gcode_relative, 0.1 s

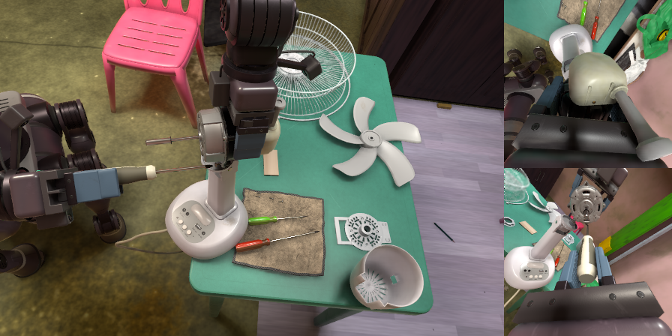R 529 322 1029, 21 98 -4, 55 -8 83, 25. L 531 517 1053, 20 -14 -97, 96 -19 22, 74. Camera 788 368 1447, -42 30 -86, 43 90 10

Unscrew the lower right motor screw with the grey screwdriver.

T1 G91 G1 X-0.9 Y0.1 Z-0.7 A2.5 B12.0 C-0.1 S0.0
T2 G91 G1 X0.0 Y0.0 Z0.0 A0.0 B0.0 C0.0 S65.0
